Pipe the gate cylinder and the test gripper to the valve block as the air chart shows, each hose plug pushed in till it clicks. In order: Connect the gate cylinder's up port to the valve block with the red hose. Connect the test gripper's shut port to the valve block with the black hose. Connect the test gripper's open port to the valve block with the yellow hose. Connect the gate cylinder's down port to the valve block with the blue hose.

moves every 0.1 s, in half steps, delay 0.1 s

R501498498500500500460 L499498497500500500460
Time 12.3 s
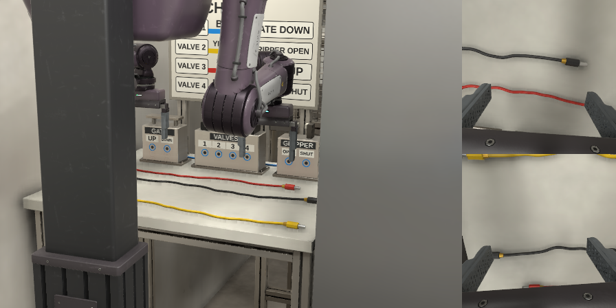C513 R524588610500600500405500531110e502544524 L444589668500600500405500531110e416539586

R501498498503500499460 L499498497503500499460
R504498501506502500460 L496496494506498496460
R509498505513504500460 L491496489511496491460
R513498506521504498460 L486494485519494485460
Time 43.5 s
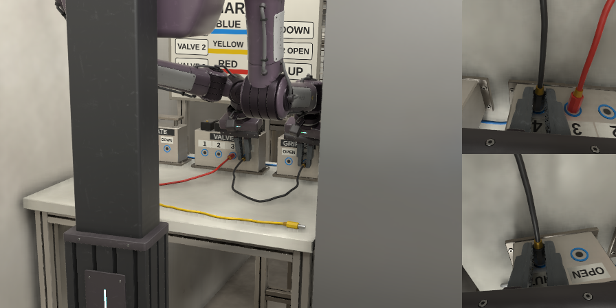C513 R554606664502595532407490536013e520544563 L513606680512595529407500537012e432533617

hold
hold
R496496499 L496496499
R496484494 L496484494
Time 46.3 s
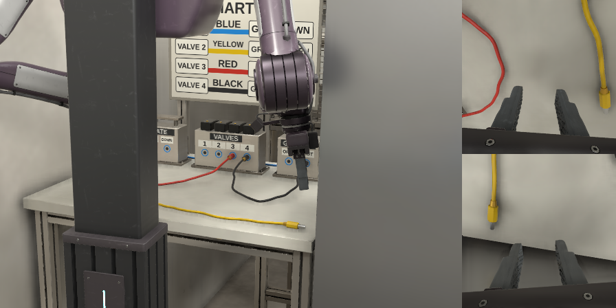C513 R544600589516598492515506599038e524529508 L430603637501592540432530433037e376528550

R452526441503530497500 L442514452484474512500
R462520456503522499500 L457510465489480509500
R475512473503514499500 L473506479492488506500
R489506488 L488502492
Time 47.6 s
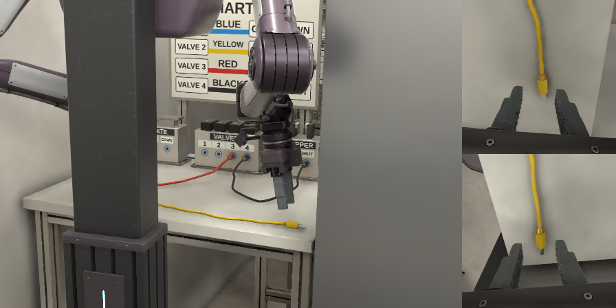C513 R533606575516598490539503592038e522522499 L416607626485595526446514417037e375527548

hold
hold
R500510500499502496500e530502505 L496508501497498503500
R503522499499502491500 L492520504493498508500
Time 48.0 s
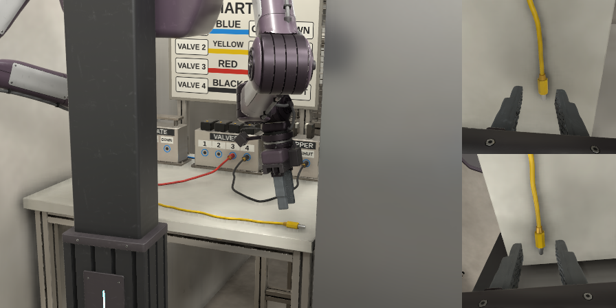C513 R534606575516598490539502592038e521522499 L416607626485595526447514417037e375527548

R509538497496502486500 L491534508489498515500
R511546497495502482500 L489542509486498517500e506534567
R509538497496500486500 L489536507490498512500
R505524497 L495526503494498504500
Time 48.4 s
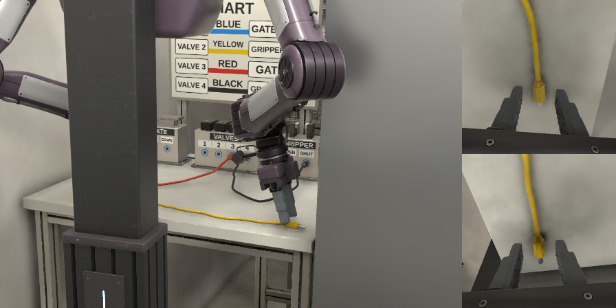C513 R536615574527595488540500591038e534525505 L414614628475595518447502415037e376533558

R497510497 L499514497497500501500
hold
hold
R500500500500500500462 L500498500500500500462
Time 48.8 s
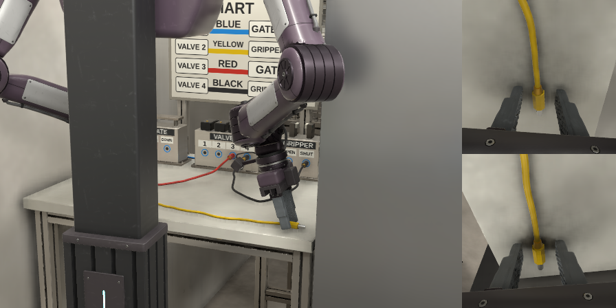C513 R536617574528595487540500591038e534526507 L414617628474595516447500415037e378534560

L500500500
hold
hold
hold
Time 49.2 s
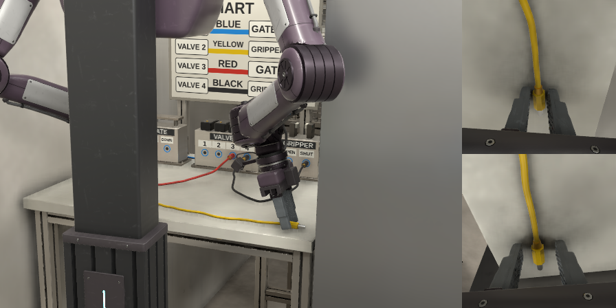C513 R536617574528595487541500591031e534527507 L414617628473595516447499415013e378534560

hold
hold
hold
R501498498 L501496498
R501488498 L500488500501500498500
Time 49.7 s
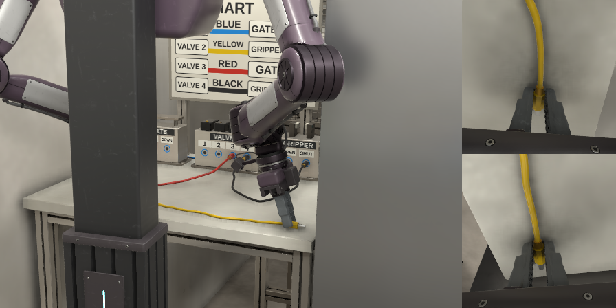C513 R536617574528595487541500591013e534527507 L414617628474595516447499415012e378534560

R500476500501500503500 L498476499501500496500
R500460500503500505500 L498460499504500495500
R499450497503502505500 L498450499504500493500
R499456497 L499456497502500492500
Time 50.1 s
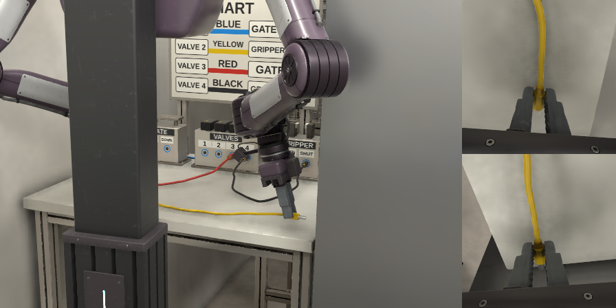C513 R536611574525596488541500591013e536524505 L414610628477596518447503415012e375532559

R499470497501500503500 L499470497
R502486501 L499486502503500499500
R500496500 L499496502
hold
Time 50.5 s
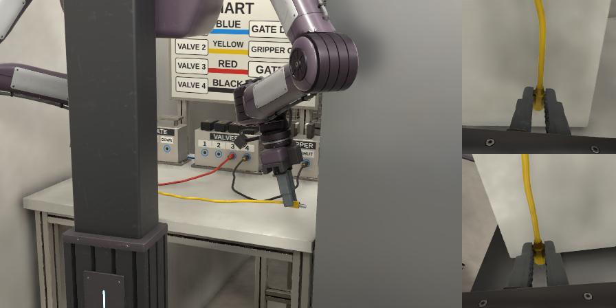C513 R536605574524597489541500591013e539522503 L414605628480596519447505415012e372530558

hold
hold
R499498504499494502500 L504498501500504500500
R498494512499488502500 L511496506501508498500
R499488523499480502500 L520492511501516498500
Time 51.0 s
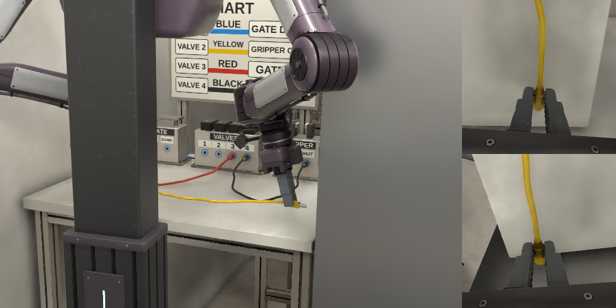C513 R536605574524597489539501592013e539522503 L414605628480596519447506416012e372530558

R500486532501472504500 L529488514501524498500
R499484537500468506500 L534484517503528497500
R496482539500466506500 L538484519504532495500
R496482539500464506500 L540484519504532495500
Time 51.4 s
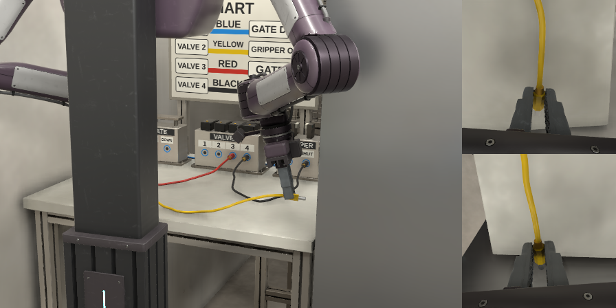C513 R536602581522597494521502598013e540523505 L420603631485596523434507426012e371531560

R496482539500464506500 L540484519503532497500
R495482541502464507500 L544484520501532496500
R497482541500466506500 L547486523501532496500
R497484541501466504500 L550488527503532499500
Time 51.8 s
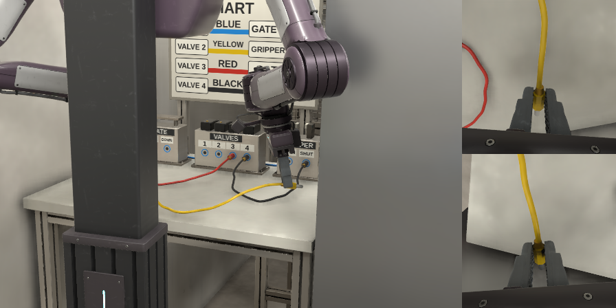C513 R535598590519598499493502600013e535525506 L429599636494596528418511444012e373532561

R499484544501464504500 L556490528503534499500
R497486547501464504500 L559492532502534501500
R496490551501464503500 L564496535502532501500
R497492556503464503500 L569500539502532501500
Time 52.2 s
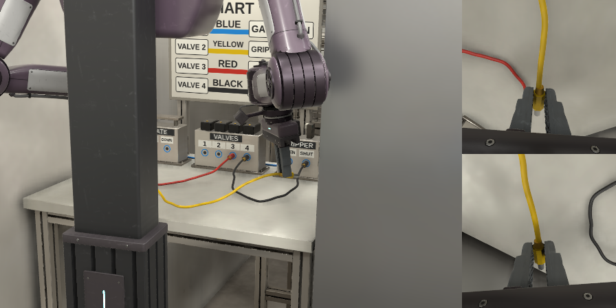C513 R534595600515599504466501594013e529530510 L441597643501595530406511467012e377536567

R498494560503464503500 L575500541501532503500
R498498565504464499500 L578502544503532505500
R500502573505464497500 L580506545503530505500
R501508582505466497500 L580506545501530504500
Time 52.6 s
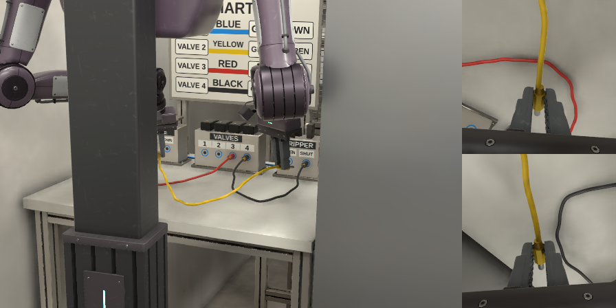C513 R534594613512599509441499581013e524536519 L457598652506595530401509491012e387542578

R500512590508466496500 L580504545501530504500
R501516597509466492500 L580506546503530505500
R499520601509466492500 L577508548503530505500
R506526600511466493500 L565518552501530504500
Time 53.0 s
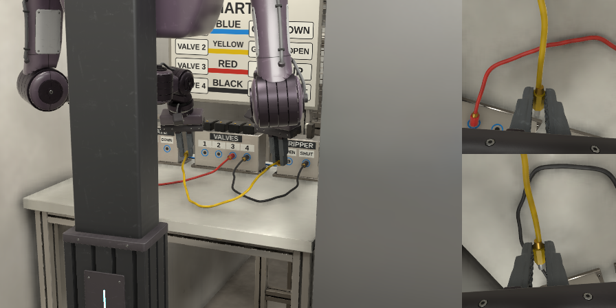C513 R534597634512598517422499563013e523542534 L475600663508595529401504514012e402544590

R510532593511468493500 L553526557501530503500
R514532576508472494500e510504562 L537526550501524503500
R517526558508480496500 L521518540502514501500
R515514538505490497500 L510508528502506501500
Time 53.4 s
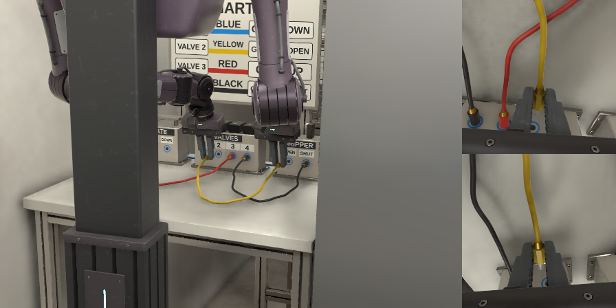C513 R536604654512596526409500542013e525544550 L488605675511596528406501535012e416543599

R508504521 L503502518
R502498507 L500498506
hold
L498498499
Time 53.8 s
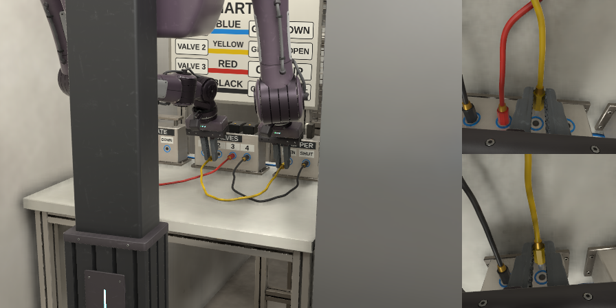C513 R539607661512595528407500538013e525544555 L489607680511595528407500537012e419542602

hold
hold
hold
L497498497
L495498496
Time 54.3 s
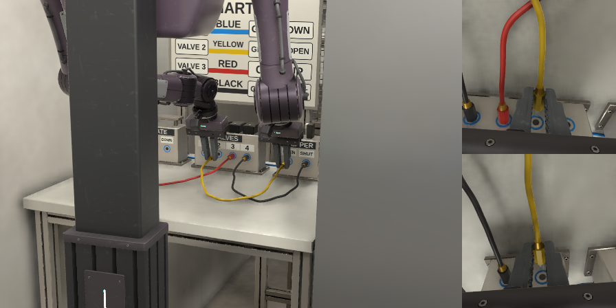C513 R539607661512595528408500538013e525544555 L490607680511595528407500537012e419542602

hold
hold
hold
R500496506500498500500 L504496508
R503496516 L508496515500502500500
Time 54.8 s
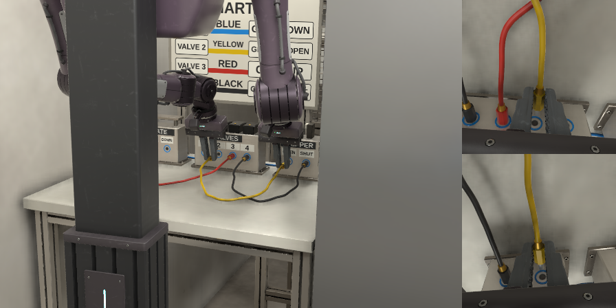C513 R539607660512595528408500538013e525544555 L489607680511595528407500537012e419542602

R506498521 L509496518
R507498519 L507496519
R507496519 L507498519
R507496519 L507498519
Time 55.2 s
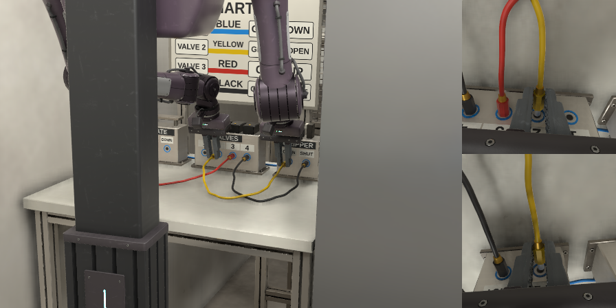C513 R540606665511595528407500537013e526544559 L491606684511595528407500538012e422540605

R506496521 L507496519
R507498523 L509496524
R507498525 L509496526
R508498528 L510496528503500497500
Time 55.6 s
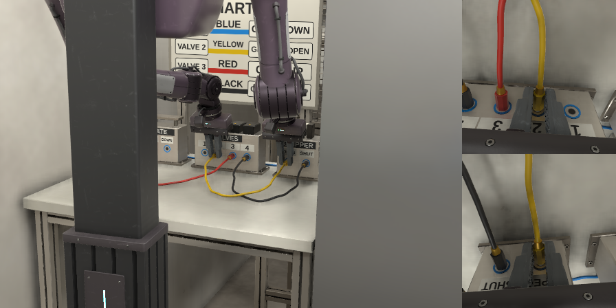C513 R542606667511596527407500537013e526543564 L492606687511596527408500538012e425539608

L510498526
hold
R503498511 L504498514
R498498506 L502498507
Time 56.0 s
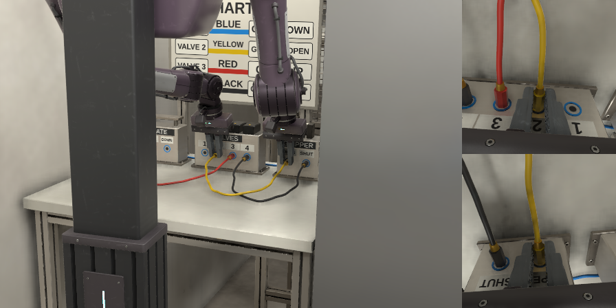C513 R542606669511596526407500537013e526543566 L493606688511596526407500538012e427538609

R496498499 L498498499
R494498494 L496498494
R494498494 L496496494
R494498494
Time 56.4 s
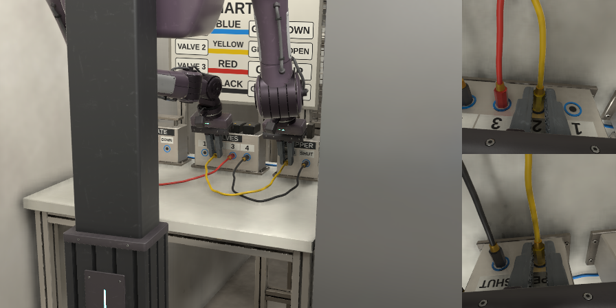C513 R542606669511595528407500538013e526543563 L493606688512595527408500538012e425539608

hold
hold
R495498496 L499496497
R496498499500498500521 L498496499500500500521
L497496501
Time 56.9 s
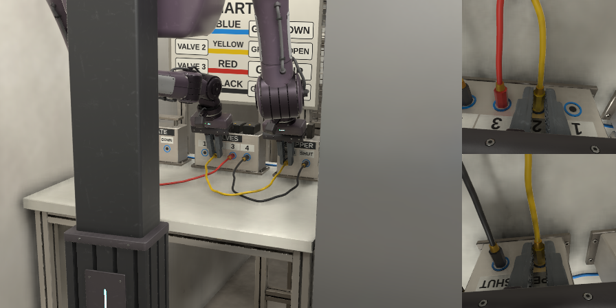C513 R542606669512595528407500538013e526543563 L493606688512595528407500538012e424539607

R496498499
hold
hold
hold
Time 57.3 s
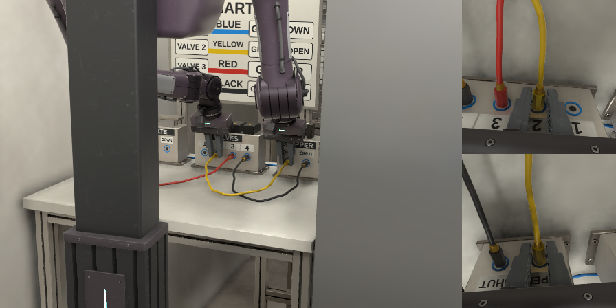C513 R542606669511595529407500537024e526543563 L493606688512595528407500538024e424539608

R499496497 L499498497
R497488495 L496488492
R495478490 L492472487500500500504
R496460480 L474454475
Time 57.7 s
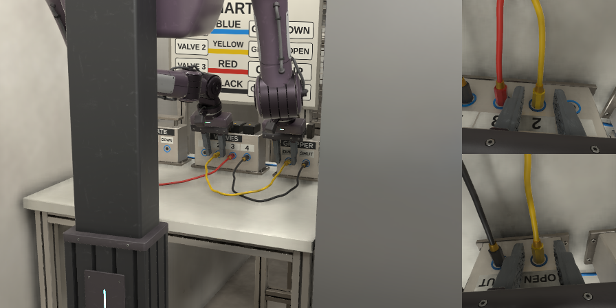C513 R542605668511595528407500537034e526543563 L492605688512595528408500538033e424539607

R497444470503500499500 L455444465
R510438455509500497500 L430458457497500501500
R524442445514500496504 L409478456496500501500
R532450445516500495500 L403486456499500497500
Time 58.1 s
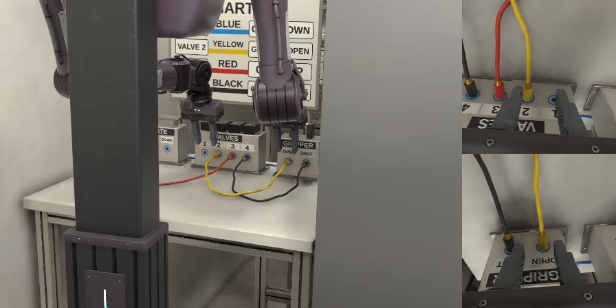C513 R542595662512594532407500537034e525544554 L483595681512596527408500538037e415543600

R532460452514500494500 L403486456504500495500
R524472466511500497500 L405484455511500491500
R513484479507500498500 L409482456516500488500
R506492489 L415482458519500487500e455478391
